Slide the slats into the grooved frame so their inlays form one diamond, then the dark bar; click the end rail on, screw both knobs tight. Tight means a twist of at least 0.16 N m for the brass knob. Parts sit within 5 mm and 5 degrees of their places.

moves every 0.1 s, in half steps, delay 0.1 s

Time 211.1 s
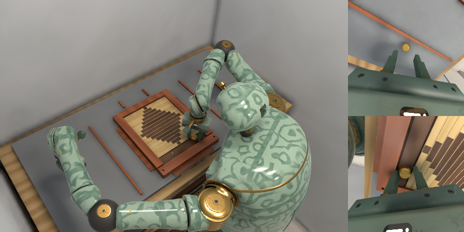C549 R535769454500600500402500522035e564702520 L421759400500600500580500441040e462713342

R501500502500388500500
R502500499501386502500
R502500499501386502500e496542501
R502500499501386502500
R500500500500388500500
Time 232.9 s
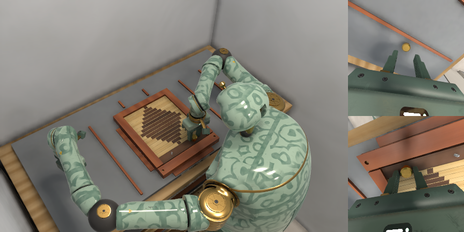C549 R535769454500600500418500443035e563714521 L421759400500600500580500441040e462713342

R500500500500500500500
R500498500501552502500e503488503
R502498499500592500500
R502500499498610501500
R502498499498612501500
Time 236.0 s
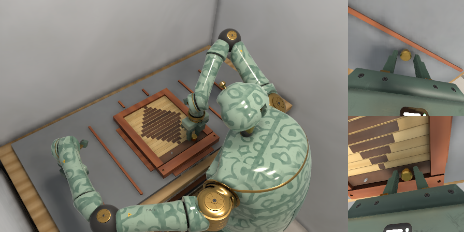C549 R534768455500600500578500562037e565683513 L421773400501600501580500441040e462720341

R503474503 L502504499500500500500
R503468529
R500470560
R498484589
R496498606 L502498499
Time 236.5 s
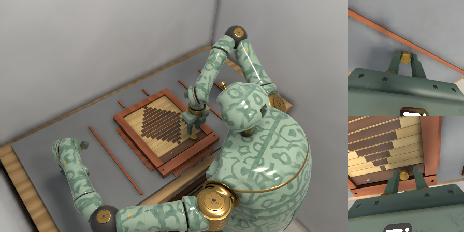C549 R534762461500600500578500562035e573681517 L421775400501600501580500440027e462721341

R495506615501500502500 L502488499
R497508616 L502470499
R497508616 L507440502500498500500
R497508616 L519422508500496500500
R497508611 L550434524500490500500
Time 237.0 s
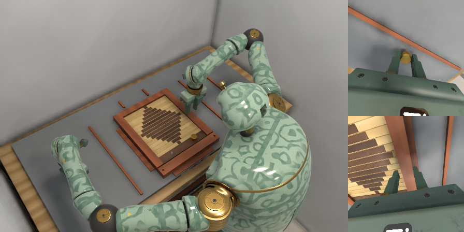C549 R532763491499600499578501562035e594692527 L422769400501600501581500441027e462718341

R497510598 L582460537500484500500
R497526567 L598482544500482500500
R495540535 L605494546499480498500
R492540509 L606500548499480498500
R492528496 L607500549502480499500
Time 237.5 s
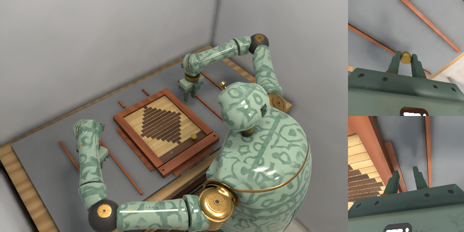C549 R531769512500600499578501562035e601699530 L442759410500600500588500452027e462710341

R491514492 L607498549502480499500
R490504490 L609500548500480497500
R488500489500500500500 L608500546499480498500
R490498490 L606498548500480500500
R494498492 L607498549502480499500
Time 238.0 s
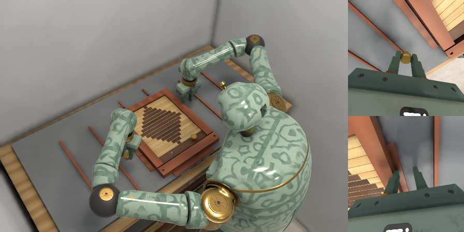C549 R529773510500600500578500562034e597700530 L470759422500600500595500469027e462704351

L606500548502480499500
R506496501 L606500548502480499500
R512492505 L605498546502480499500
R522480511 L599498546502480499500
R530466514 L590500540502484499500
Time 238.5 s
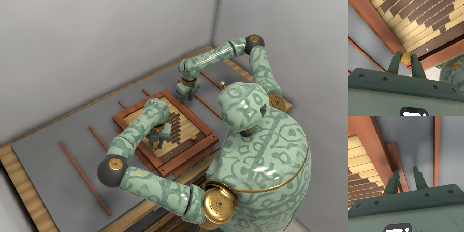C549 R529772510500600500578500562035e597700530 L497759435500600500599500487027e467697370

R534454513 L565498529500488500500
R532448510 L541498518500492500500
R523458507 L519498508
R515474503
R507488502
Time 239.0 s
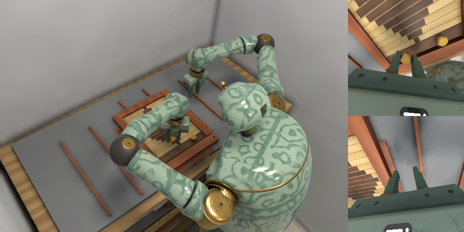C549 R537762514499600500578501562035e608698529 L512759442500600499600500497027e473692383

L500500500
hold
hold
L498506488502500499500
R502498499 L498512476
